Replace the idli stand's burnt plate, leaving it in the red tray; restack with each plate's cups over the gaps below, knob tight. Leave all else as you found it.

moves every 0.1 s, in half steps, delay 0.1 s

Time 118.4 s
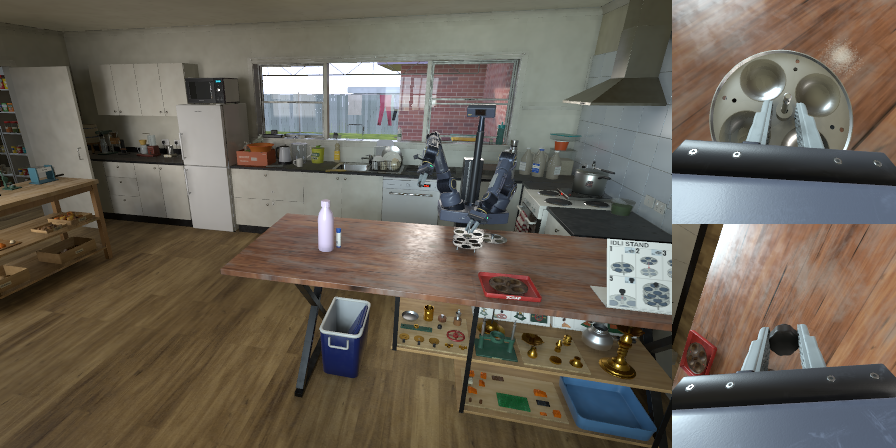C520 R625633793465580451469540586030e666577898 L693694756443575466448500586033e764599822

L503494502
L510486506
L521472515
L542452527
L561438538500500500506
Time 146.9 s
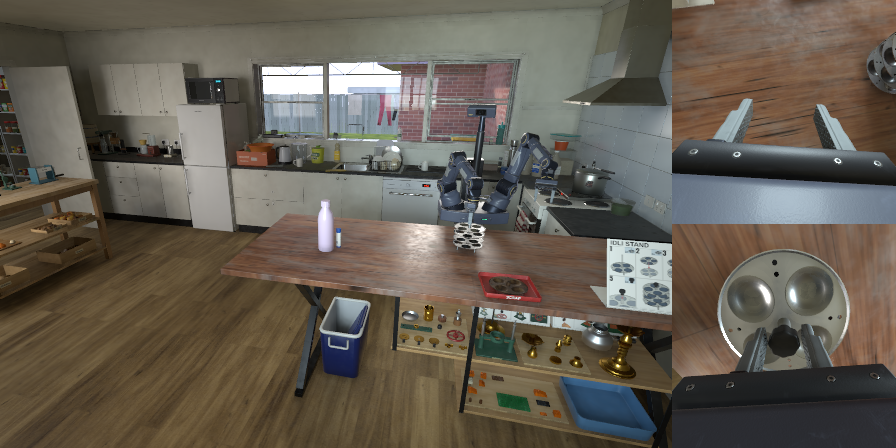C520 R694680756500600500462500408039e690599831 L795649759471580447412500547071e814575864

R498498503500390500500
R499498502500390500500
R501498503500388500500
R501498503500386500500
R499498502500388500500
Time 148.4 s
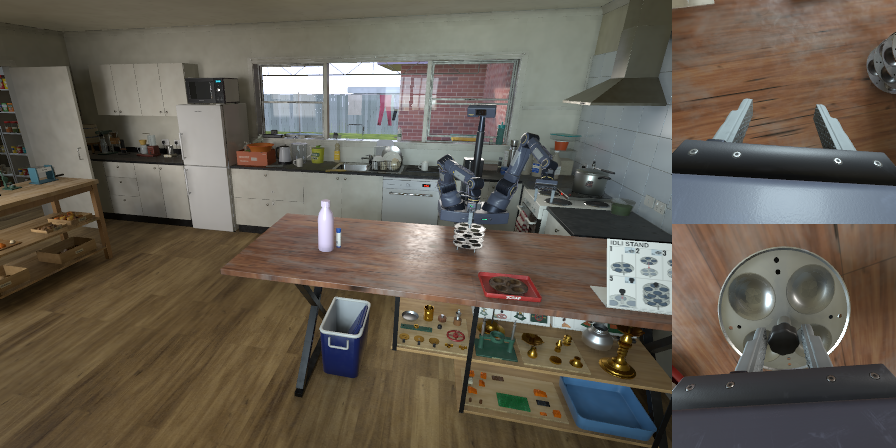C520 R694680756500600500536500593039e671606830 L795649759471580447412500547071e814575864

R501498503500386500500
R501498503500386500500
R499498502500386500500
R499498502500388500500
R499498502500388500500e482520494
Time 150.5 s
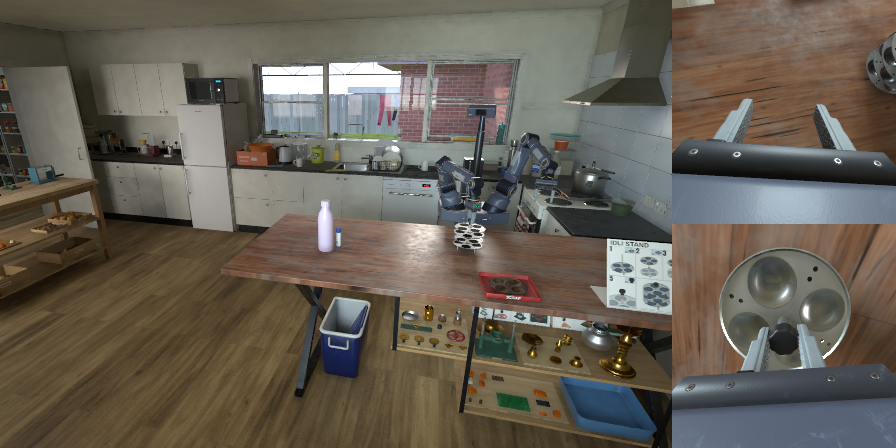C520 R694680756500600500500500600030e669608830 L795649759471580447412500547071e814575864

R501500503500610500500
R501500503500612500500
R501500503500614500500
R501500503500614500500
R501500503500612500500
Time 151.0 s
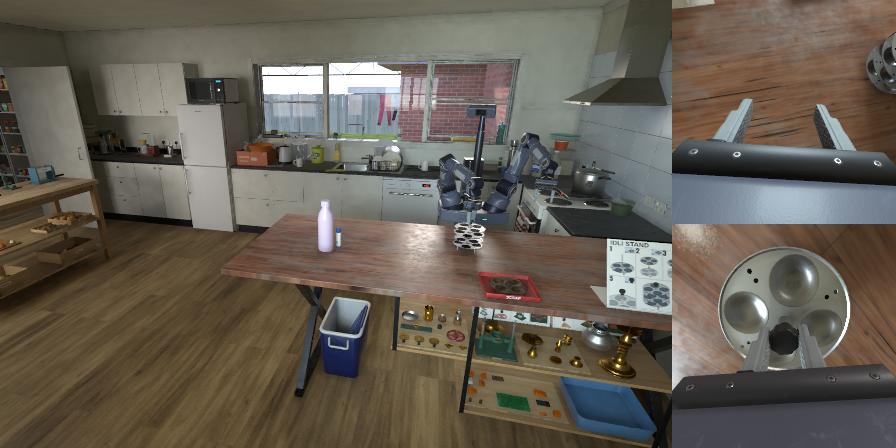C520 R694680756500600500587500549030e674604830 L795649759471580447412500547071e814575864

R501500503500610500500
R501500503500610500500e514496499
R501500503500612500500
R501500503500614500500
R501500503500612500500
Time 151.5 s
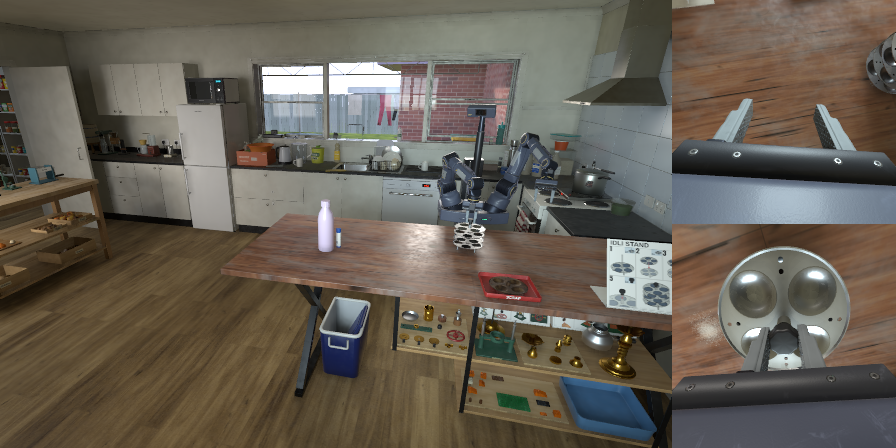C520 R694680756500600500586500448030e679602831 L795649759471580447412500547071e814575864

R501500503500610500500
R501502503500612500500
R501502503500612500500
R501502503500614500500
R501502503500614500500
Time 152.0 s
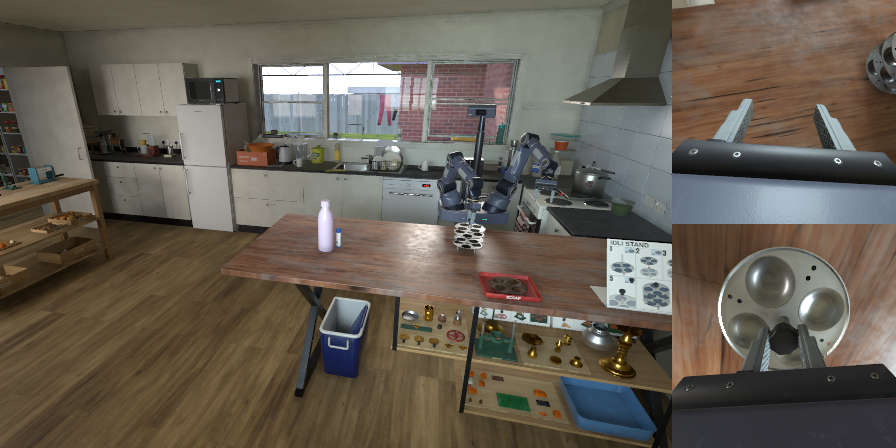C520 R694680756500600500498500400030e685600831 L795649759471580447412500547071e814575864

R501502503500610500500
R501502503500612500500
R501502503500604500510
R501502503500564500509
R501502503500524500500
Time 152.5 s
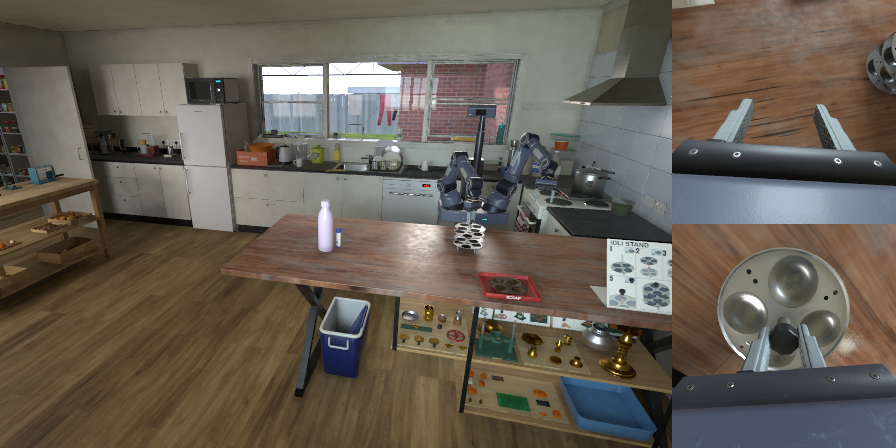C520 R694680756500600500415500447032e692599832 L795649759471580447412500547071e814575864

hold
R499498502500492500500
R499498502500452500500
R499498502500410500500e473504498
R496498502500392500500
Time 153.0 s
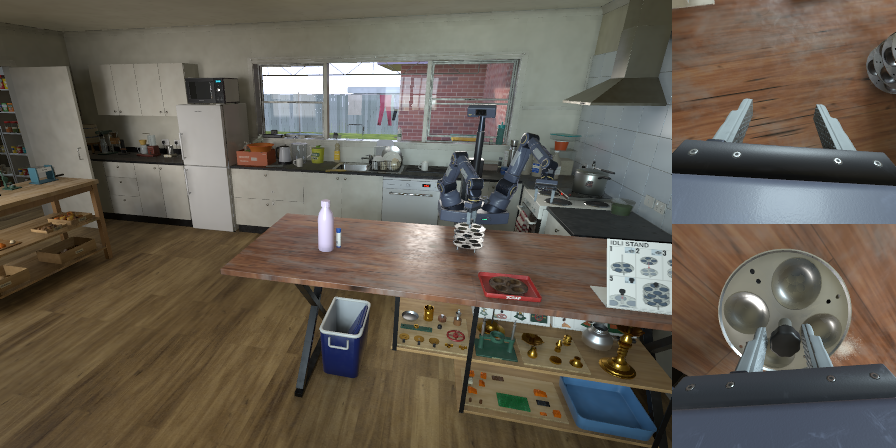C520 R694680756500600501427500431039e692599831 L796649759471580447412500547071e814575864

R498498503498386499500
R499496502498386499500
R499496502500384500500
R501498503500386500500
R501500503500388500500
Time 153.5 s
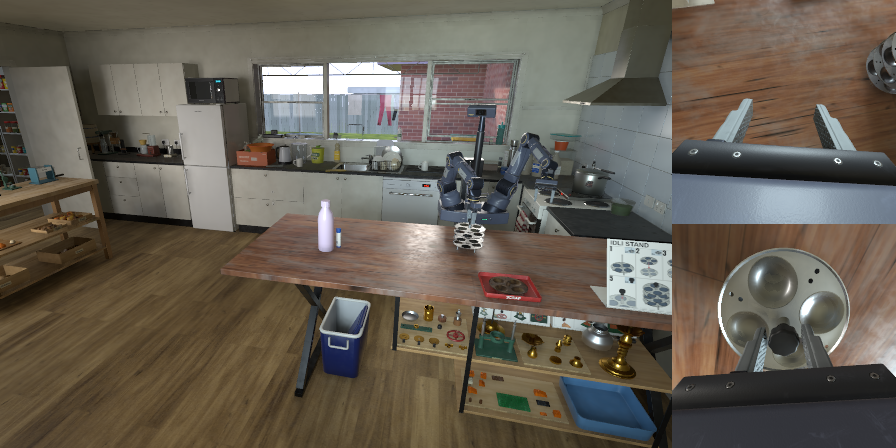C520 R694680756500600500525500403039e685600831 L795649759471580447412500547071e814575864

R498498503500386500500
R498498503500386500500
R499498502500388500500
R501500503500386500500
R499500502500388500500e474516494
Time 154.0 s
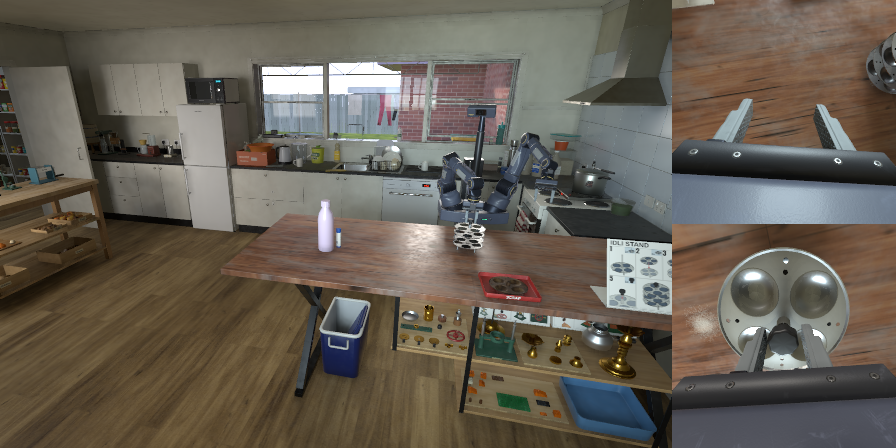C520 R694680756500600500597500476039e679602831 L795649759471580447412500547071e814575864

R499498502500386500500
R499498502500386500500
R501498503500388500500
R501498503500388500500
R501498503500386500500
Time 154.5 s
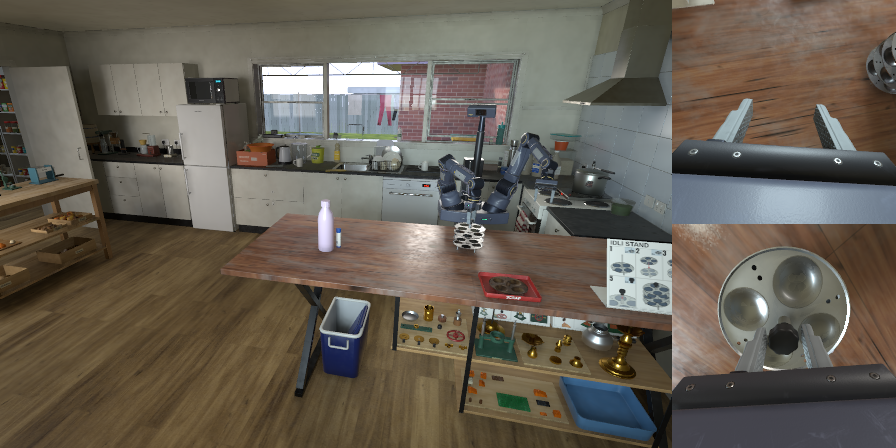C520 R694680756500600500567500574039e673605830 L795649759471580447412500547071e814575864

R498498503500388500500
R501498503500386500500
R501498503500388500500
R501498503500394500461
R499500502500434500500
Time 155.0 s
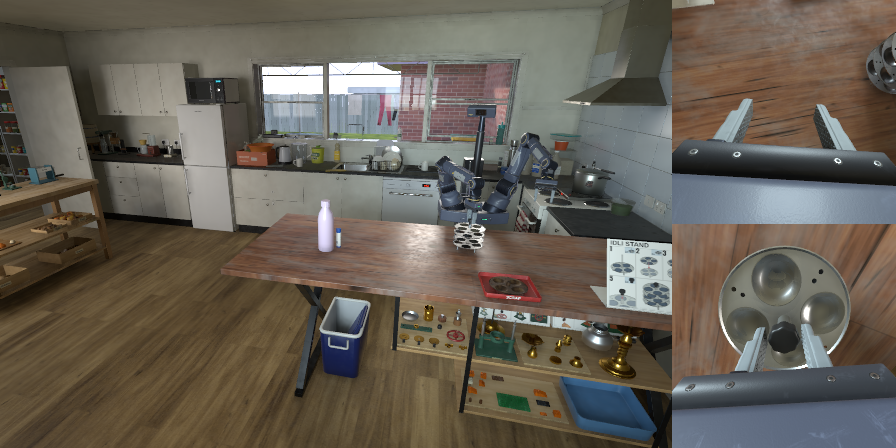C520 R695679756500600500469500595039e669608829 L795649759471580447412500547071e814575864

R499500502498476499500
hold
R499498502500500500500
hold
hold
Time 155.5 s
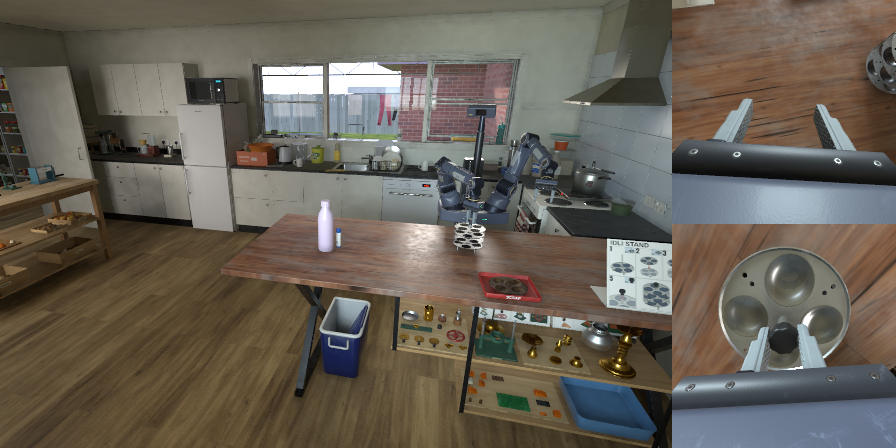C520 R694680756500600500450500587030e667609829 L795649759471580447412500547071e814575864

hold
R501500503500546500500e501502498
R501500503500594500500
R499500502500610500500
R500502504500610500500
R500502504500610500500
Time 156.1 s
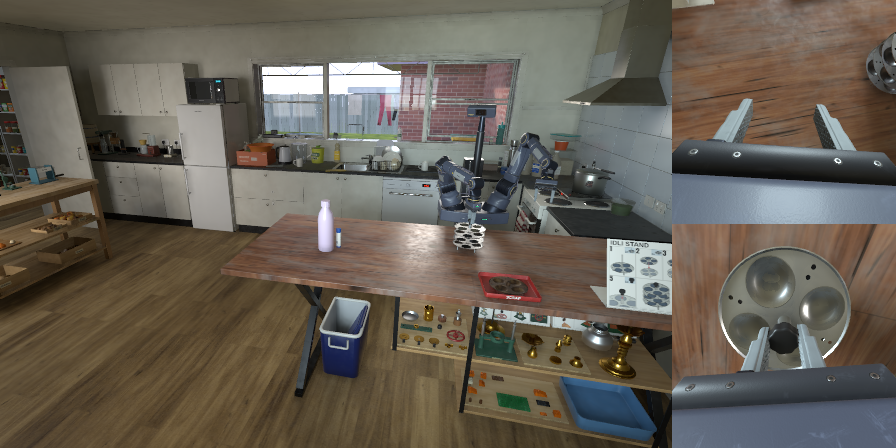C520 R694680756500600500503500600030e669608829 L795649759471580447412500547071e814575864

R500502504500614500500
R500504504501612498500
R500504504501612498500
R500504504500612500500
R501504505500612500500
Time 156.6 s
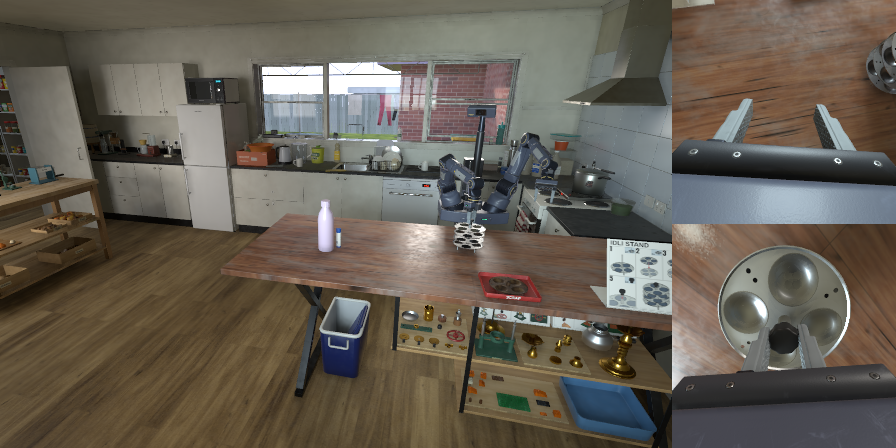C520 R694680756500600500588500548030e674604830 L795649759471580447412500547071e814575864

R501506505501612498500
R501506505501612498500e515498497
R501506505501612498500
R501508505501610498500
R501508505501612498500
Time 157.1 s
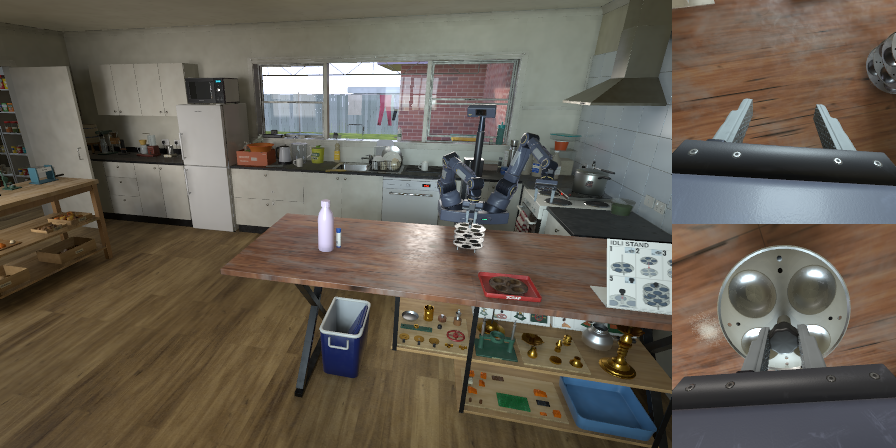C520 R694680756500600500585500448030e680602831 L795649759471580447412500547071e814575864

R502508504501608498500
R502508504500590500500
R502508504500568500500
R502508504500560500500
R502508504500558500500
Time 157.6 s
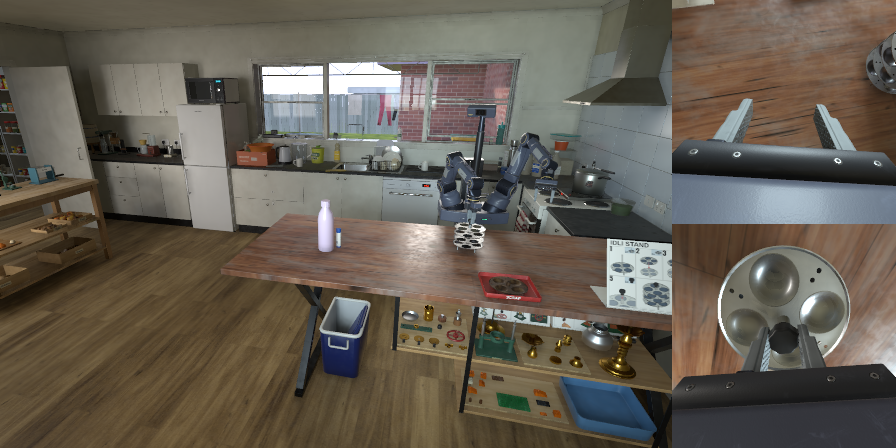C520 R694680756500600500514500401030e685600831 L795649759471580447412500547071e814575864

R502508504498560499500
R503508502498558499500
R503508502500558500500
R501508503500556500500
R498508503500536500500
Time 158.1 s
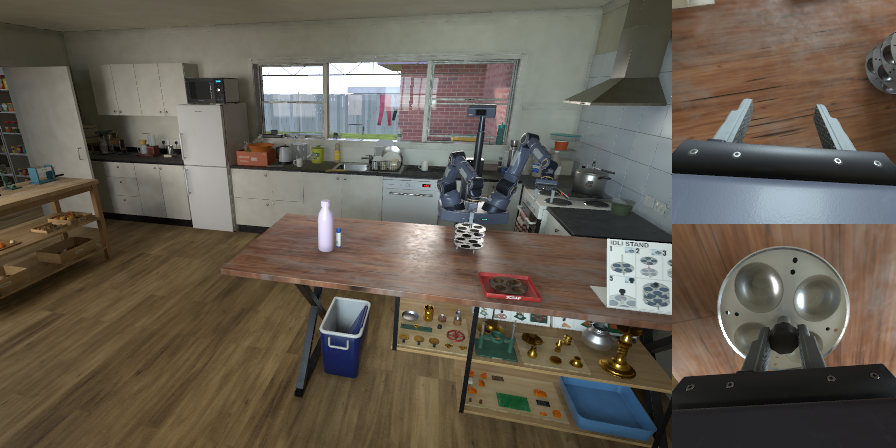C520 R695680756500600500461500408030e689600831 L796649759471580447412500547071e814575864

hold
hold
R498504503
R498500503500502500518
hold
hold
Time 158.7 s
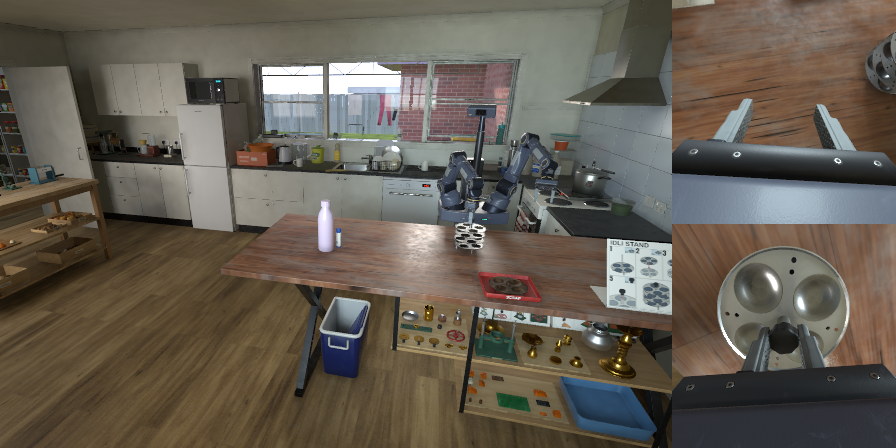C520 R695680756500600500447500415030e690599832 L795649759471580447412500547071e814575864

hold
hold
hold
R499496502500500500522
R499482502
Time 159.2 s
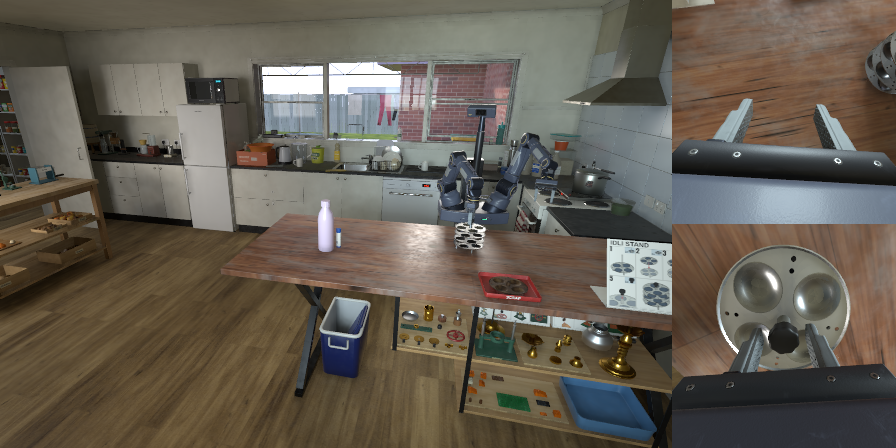C520 R694680756500600500446500416048e690599832 L795649759471580447412500547071e814575864

R500466504
R498438508
R494422515496500500500
R483424529479500499500
R471438546463500499500e458420607
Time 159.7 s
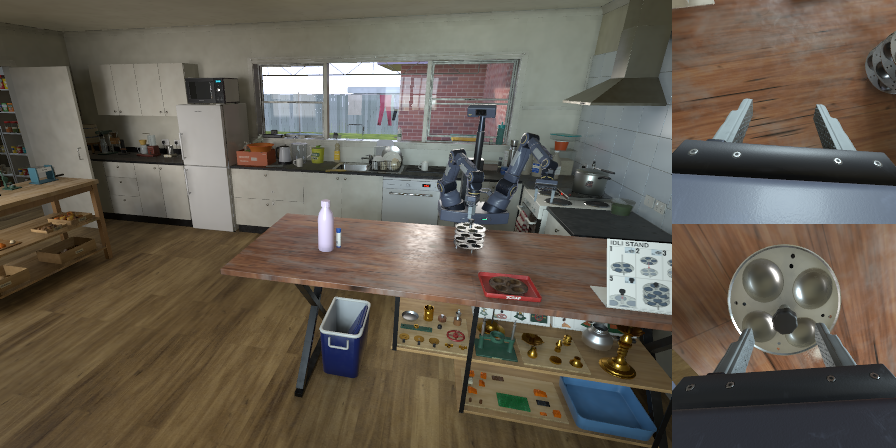C520 R694668757500600499446499416070e690595836 L795649759471580447412500547071e814575864

R464448558455500501500
R458450563451500501500
R457454565452498499500
R461458563456498500500
R471466550466500499500
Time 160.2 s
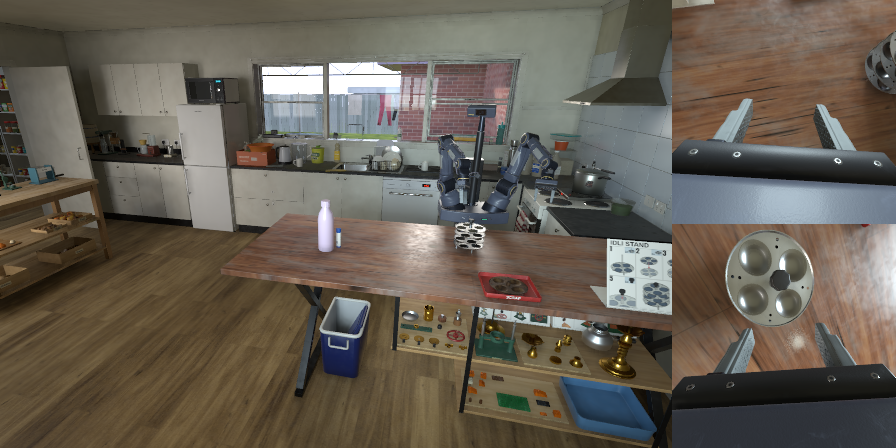C520 R684654772500591459447465423070e677577871 L795649759471580447412500547071e814575864

R482478534479500499500
R491490516490500501500
hold
hold
hold
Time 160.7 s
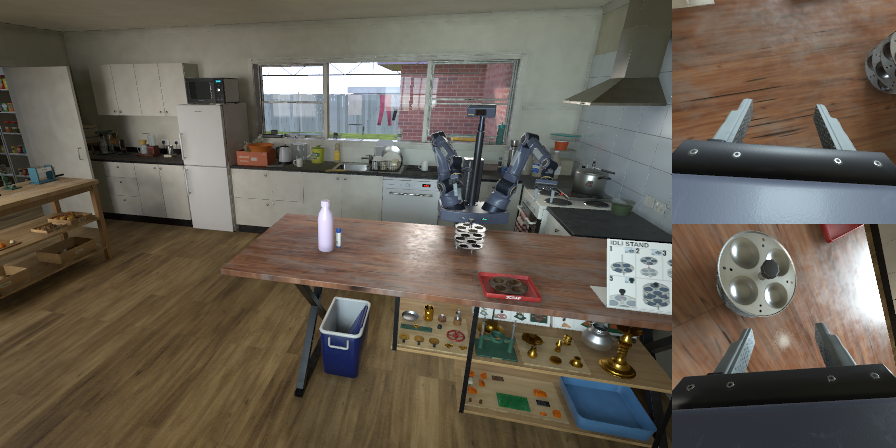C520 R680649779500582443447451431070e671575887 L795649759471580447412500547071e814575864

hold
hold
R501498503
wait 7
R501500503498500499500
hold
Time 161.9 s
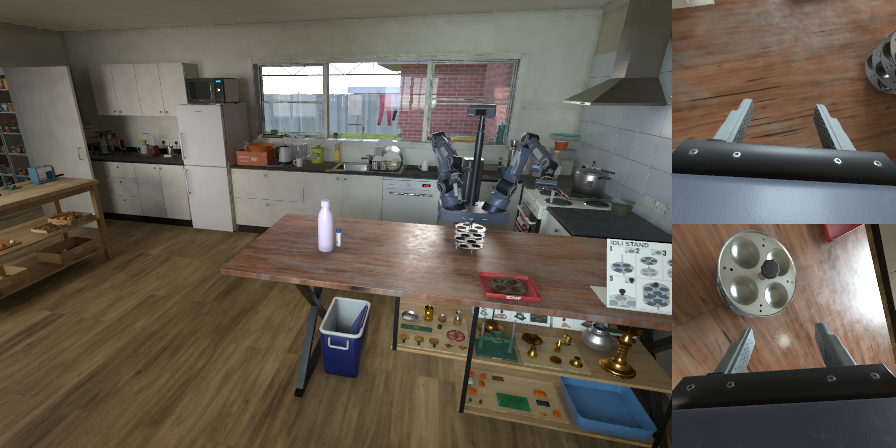C520 R680648779500582443447451430070e671575887 L795649759471580447412500547071e814575864

hold
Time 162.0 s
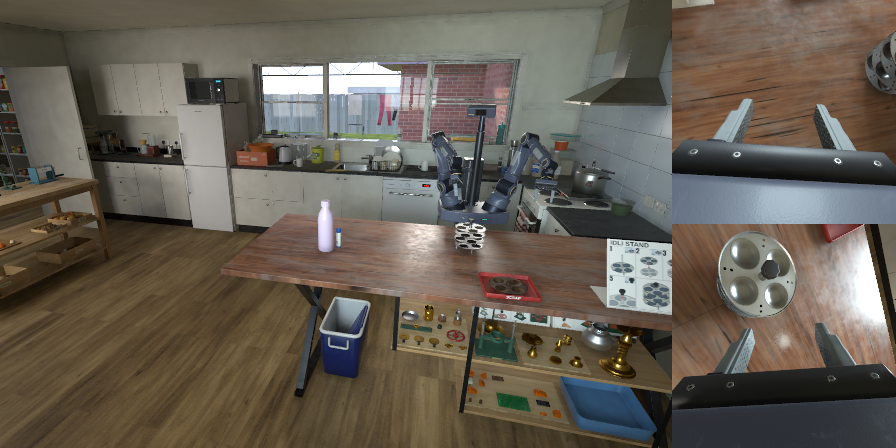C520 R680649779500582443447451431070e671575887 L795649759471580447412500547071e814575864

R499498502
done
